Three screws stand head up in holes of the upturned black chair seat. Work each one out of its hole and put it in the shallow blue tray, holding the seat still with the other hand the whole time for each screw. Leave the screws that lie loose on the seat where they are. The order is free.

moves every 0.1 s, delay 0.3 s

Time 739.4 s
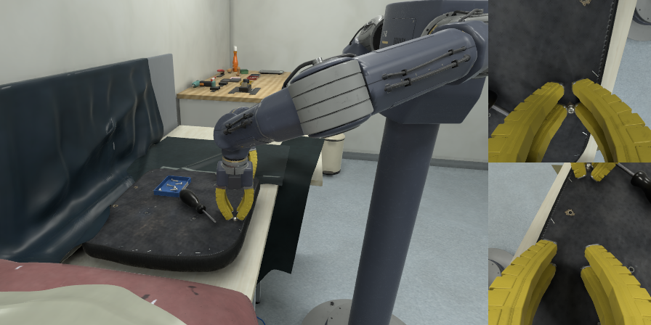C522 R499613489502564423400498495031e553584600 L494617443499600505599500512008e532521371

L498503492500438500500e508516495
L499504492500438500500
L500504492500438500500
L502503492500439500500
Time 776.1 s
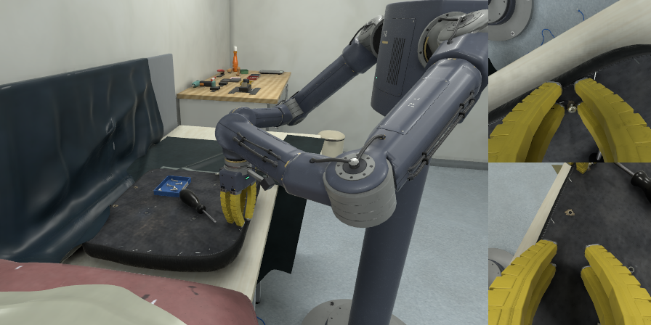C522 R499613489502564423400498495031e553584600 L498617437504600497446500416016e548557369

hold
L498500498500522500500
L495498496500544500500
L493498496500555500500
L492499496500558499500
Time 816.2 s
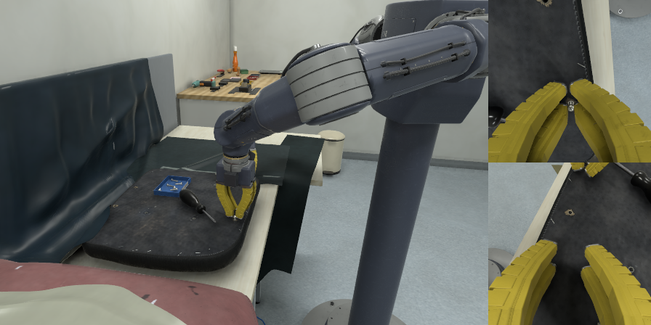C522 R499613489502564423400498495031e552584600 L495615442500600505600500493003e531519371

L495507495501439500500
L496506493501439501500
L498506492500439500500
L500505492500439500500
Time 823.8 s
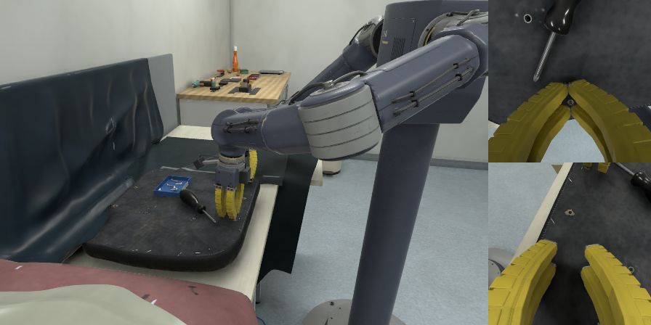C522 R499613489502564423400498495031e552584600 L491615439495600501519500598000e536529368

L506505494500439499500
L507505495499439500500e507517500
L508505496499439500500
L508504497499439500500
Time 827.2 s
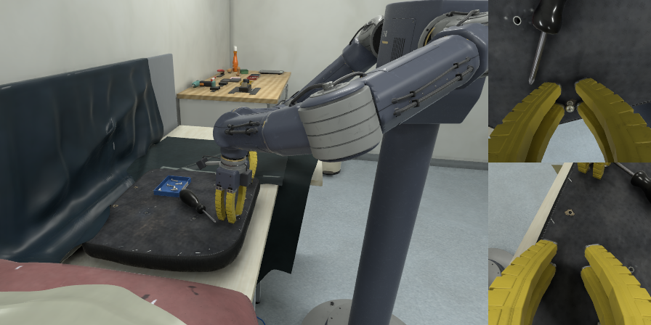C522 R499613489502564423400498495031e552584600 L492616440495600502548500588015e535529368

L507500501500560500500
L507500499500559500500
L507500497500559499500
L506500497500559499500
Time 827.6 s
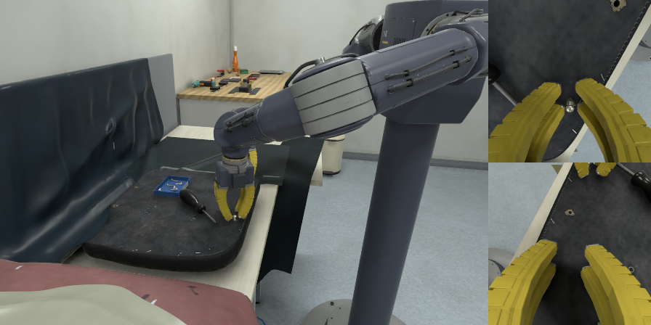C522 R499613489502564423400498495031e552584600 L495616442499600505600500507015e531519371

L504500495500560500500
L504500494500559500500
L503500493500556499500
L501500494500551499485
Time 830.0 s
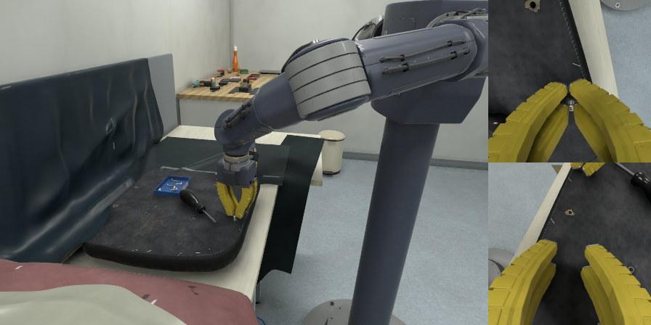C522 R499613489502564423400498495031e552584600 L495614443500600505598500481000e531517371

L495505494500439500500
L497505493500439500500
L498505492500439500500
L500505492500439500500
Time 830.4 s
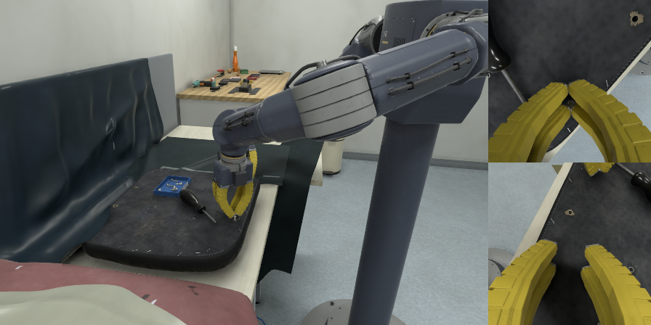C522 R499613489502564423400498495031e552584600 L492615441497600504576500565000e534525369

L501505492500439500500
L503505492500439500500
L504505493500439501500
L506505494499439501500
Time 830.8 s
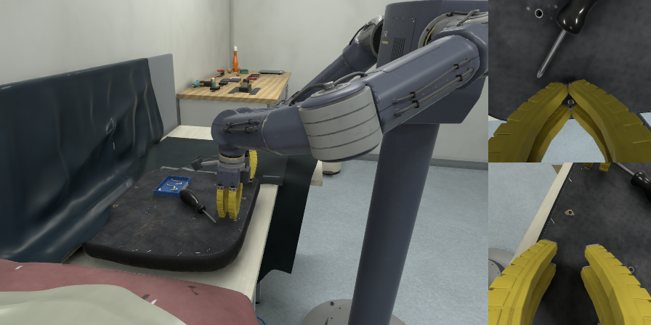C522 R499613489502564423400498495031e552584600 L491615438495600500497500600000e537533367

L507505495499439500500
L507504496500439499500e507518501
L508504497500439500500
L508504499499439500500
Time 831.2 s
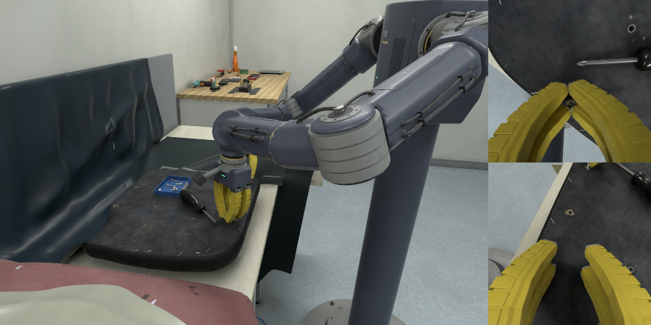C522 R499613489502564423400498495031e552584600 L492615436496600497427499569000e540539367

L508504500499440499500
L508504502499442499500
L507505503499448499508
L505505502500465499500
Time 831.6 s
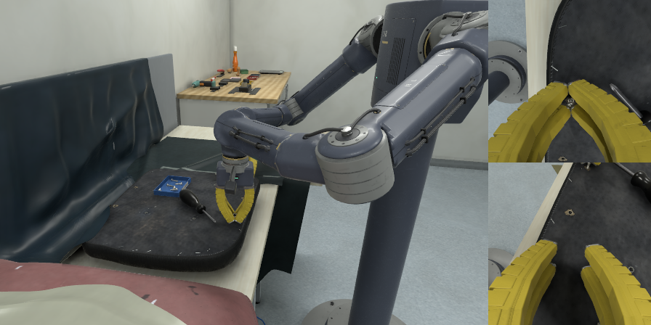C522 R499613489502564423400498495031e552584600 L495615435500600496403499475000e544549367

L503504501500482499500
L502504500499492499500
hold
hold
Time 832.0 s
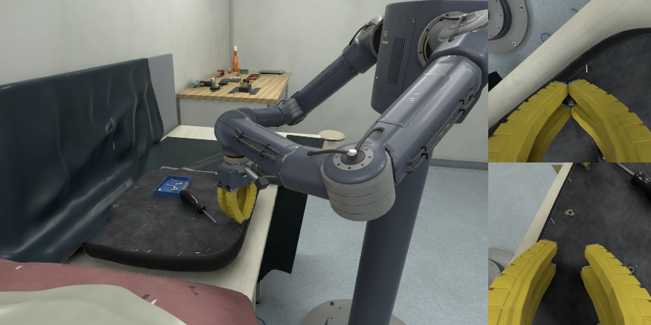C522 R499613489502564423400498495031e552584600 L497615436503600497436500423002e547555369

hold
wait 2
L498500498500522500500
L496501496501544500500
L493500496501554500500
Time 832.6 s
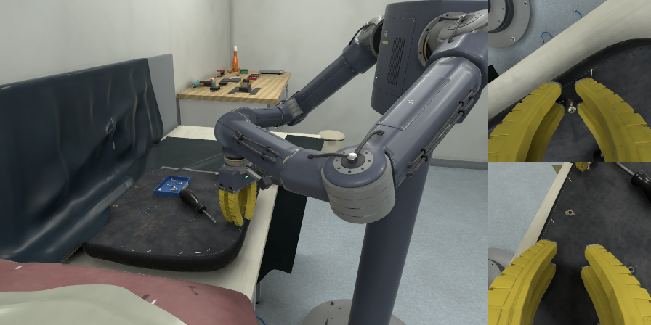C522 R499613489502564423400498495031e552584600 L498616436504600496439500421015e547555369

L492500497500558500500
L492499499500560500500
L493500500500560500500
L493500502500559500500
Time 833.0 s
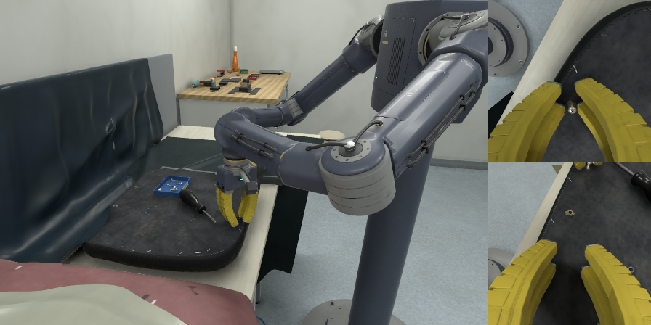C522 R499613489502564423400498495031e552584600 L496616435502600495408500462015e545550367

L493500504500559500500
L494500506500560500500
L495500507500560500500
L497499507501559499500
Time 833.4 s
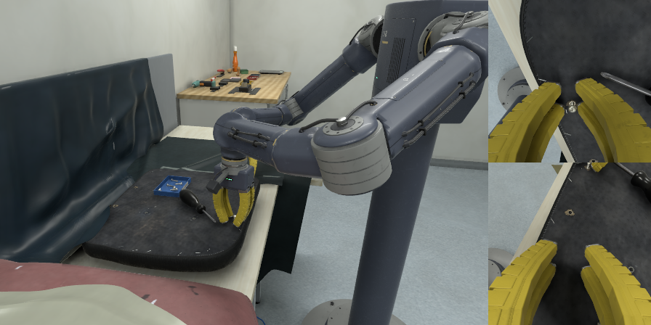C522 R499613489502564423400498495031e552584600 L493616435497600495418500558015e540539367

L499500507501559499500
L501500507500560500500e492481503
L502500508500560500500e492480504
L503499507500559500500
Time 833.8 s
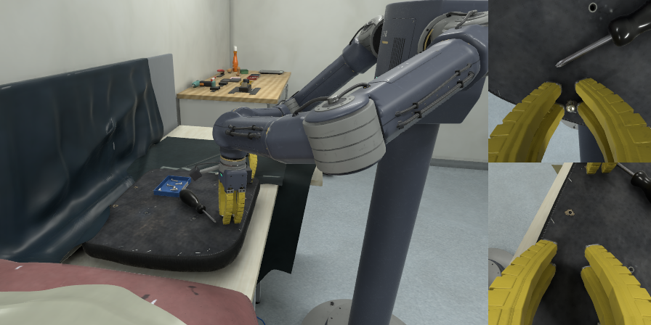C522 R499613489502564423400498495031e552584600 L491616438495600500494500600015e537532368

L505500505501559500500
L506500504501560499500
L506500503500560499500
L506500501500559500500
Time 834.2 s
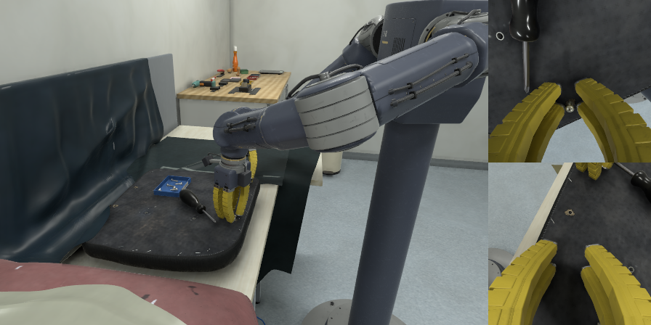C522 R499613489502564423400498495031e552584600 L492616441496600503574501567015e533524369

L507500499500559500500
L507500497500560500500
L507500496500560499500
L505500495500559499500
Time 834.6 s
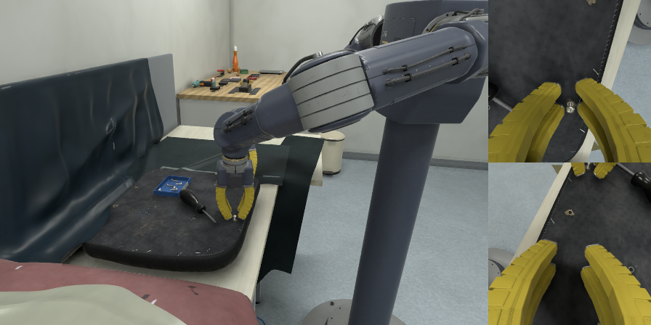C522 R499613489502564423400498495031e552584600 L495616442500600505599500485015e531517371

L503500494500559500500
L503500493500556500500
L502500494499551500485
L500500496499535500500
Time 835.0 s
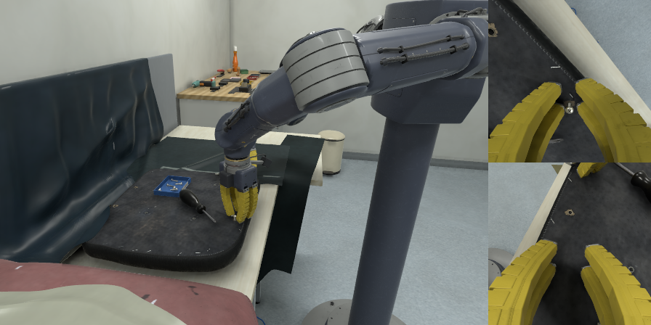C522 R499613489502564423400498495031e552584600 L498616440504600503551500414015e528510374

L499500498500518499500
hold
L500500500500501500500
hold
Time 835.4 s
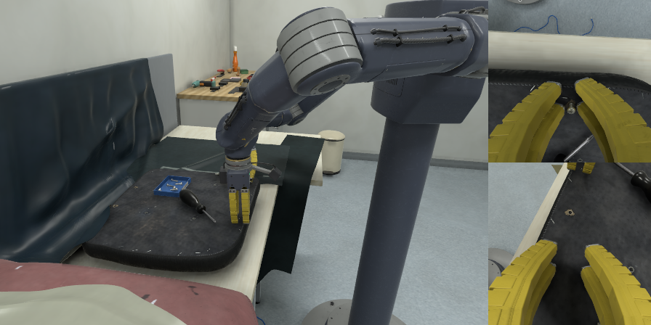C522 R499613489502564423400498495031e552584600 L499616438505600499490500401011e527506376

hold
hold
hold
hold
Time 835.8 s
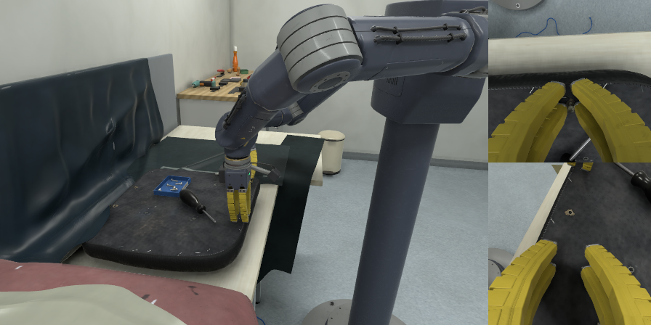C522 R499613489502564423400498495031e552584600 L499615438505600499487500401005e527505376

L500503500500496500500
L499503503500478500500
L499504505500458499500
L498504507500446499500
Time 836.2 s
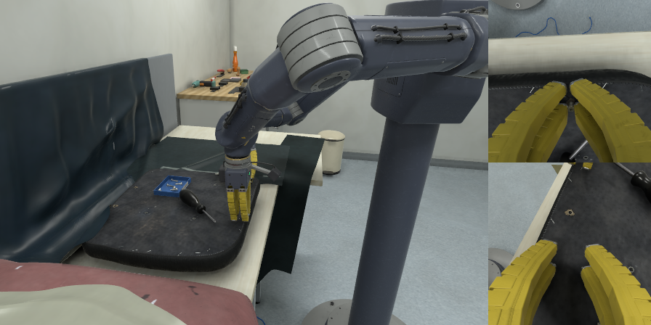C522 R499613489502564423400498495031e552584600 L499615438505600499488500401003e527505376

L496504506500441500500e505516494
L495504505501440500500
L494504504501440500500
L493504502501439500500
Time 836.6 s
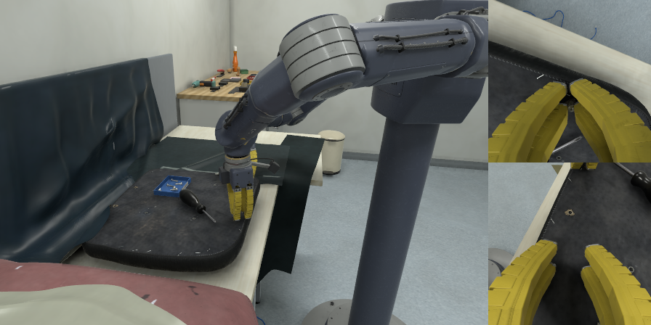C522 R499613489502564423400498495031e552584600 L498615440504600502548499412003e528510374

L493504500500439500500
L493504498500439500500
L493506497501439500500
L494506495501439500500
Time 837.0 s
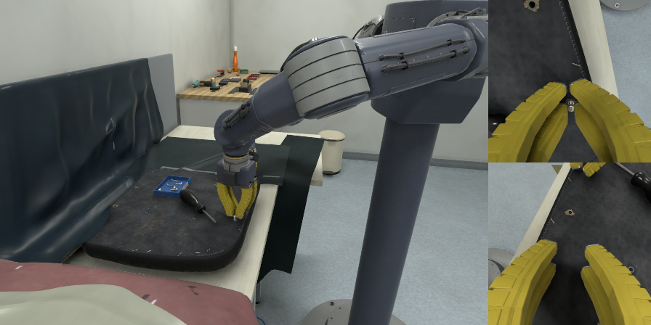C522 R499613489502564423400498495031e552584600 L496615442501600505596500471003e530516372

L495506494500439500500
L496505493500438500500
L498505493500439501500
L500505492500439501500
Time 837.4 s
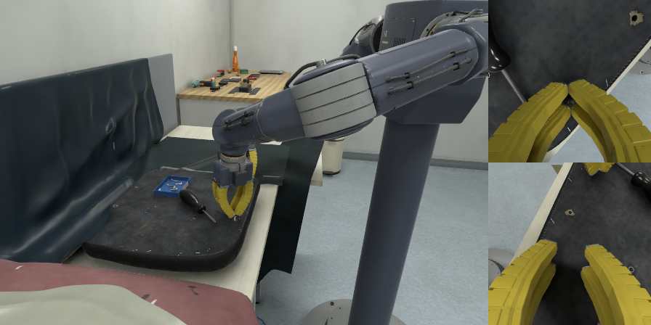C522 R499613489502564423400498495031e552584600 L492615441497600504576500565000e534525369

L501505492500439500500
L503505492500439500500e507517498
L504505493500439500500
L505505494499439500500
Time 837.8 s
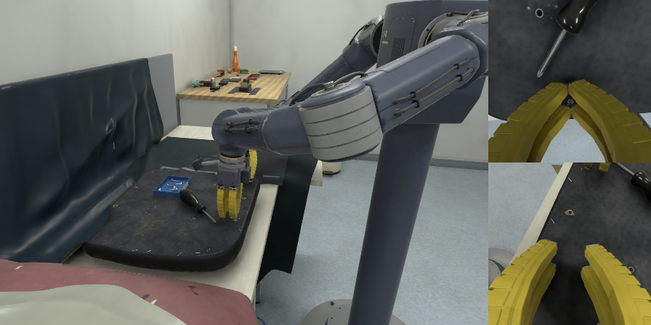C522 R499613489502564423400498495031e552584600 L491615438495600500497500600000e537532367

L506504494499439500500
L507504496499439500500
L508504497499439500500
L508504499499439500500
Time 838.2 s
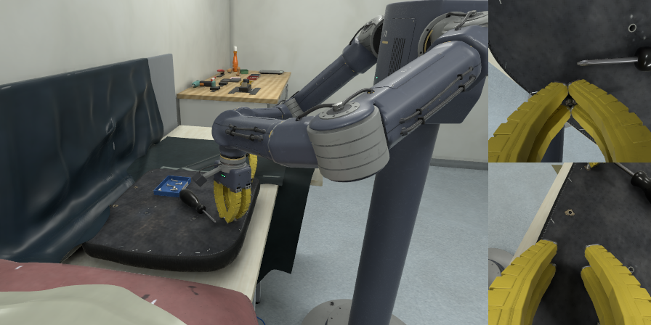C522 R499613489502564423400498495031e552584600 L492615436497600497427500569000e539537367

L509505500500440500500
L508505502500442500500
L507504503499448499510
L505504502499464498508
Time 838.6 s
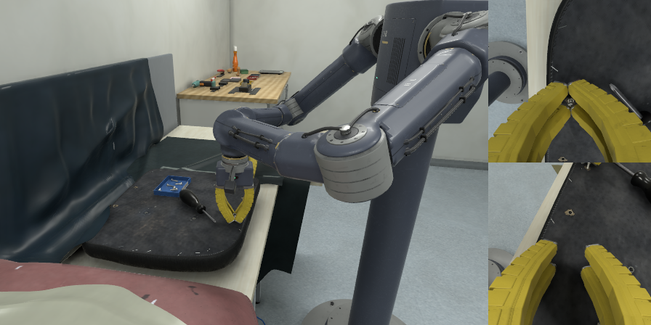C522 R499613489502564423400498495031e552584600 L495615435500600495401500487000e543546367

L503504501500481499500
hold
hold
hold
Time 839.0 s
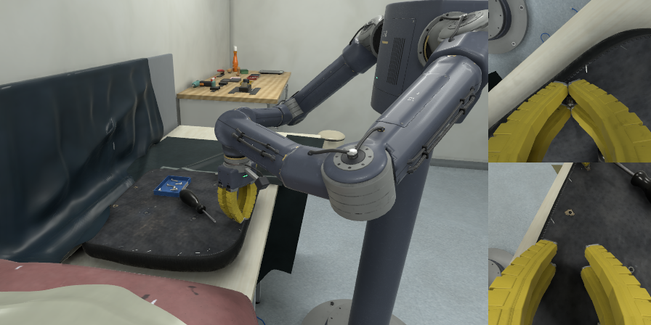C522 R499613489502564423400498495031e552584600 L497615436504600497436500423003e547555368

hold
hold
L498501498500521500500
L495501496500543500500
L493500496500555500500
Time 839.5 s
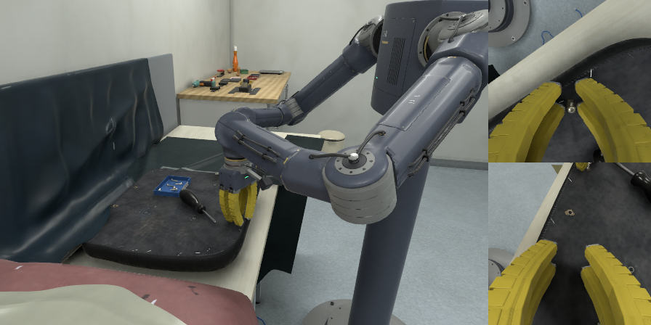C522 R499613489502564423400498495031e552584600 L498616436504600497439500421015e547555369

L493500498500558500500
L492500499500559500500
L492500500500560500500
L493500503500560500500
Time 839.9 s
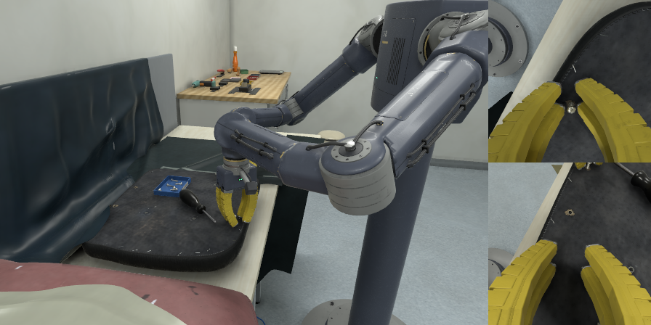C522 R499613489502564423400498495031e552584600 L496616435502600495407500462015e545549367

L494500504500560500500
L494500505500559500500e491479501
L495499506500559500500
L497499508500559500500
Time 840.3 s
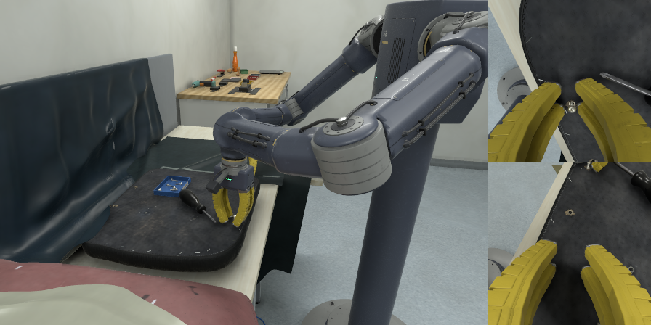C522 R499613489502564423400498495031e552584600 L493616435497600496418500558015e540539367

L499500508500560499500
L500500508500560499500
L502500507501559500500
L504500506501559500500
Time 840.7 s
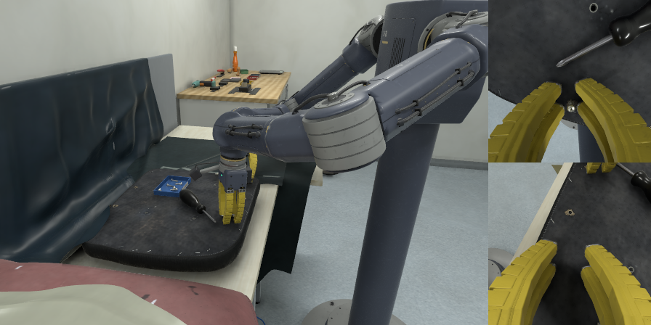C522 R499613489502564423400498495031e552584600 L491616438494600499482500598015e537532368

L505500505500560500500
L506500504500560500500
L507500503500559499500
L507500501500559499500
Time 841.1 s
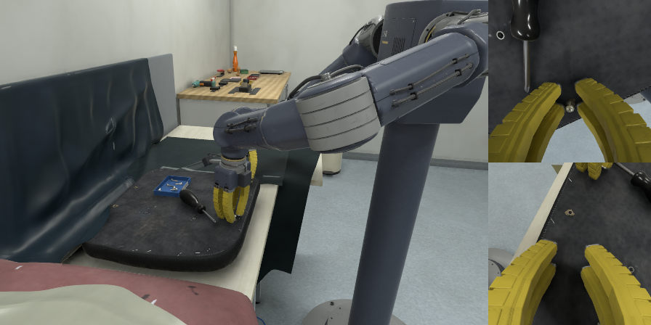C522 R499613489502564423400498495031e552584600 L492616441496600504574500568015e533524369

L506500500500560500500
L507500497500560500500
L506500496500559499500
L505500495500560499500e492480509
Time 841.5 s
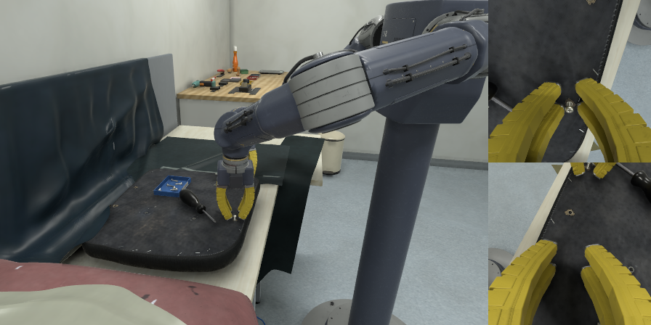C522 R499613489502564423400498495031e552584600 L496616442500600505599500485015e531517371

L504500494500559500500
L502499493500556500500
L501500493499551500485
L500500496499535500500
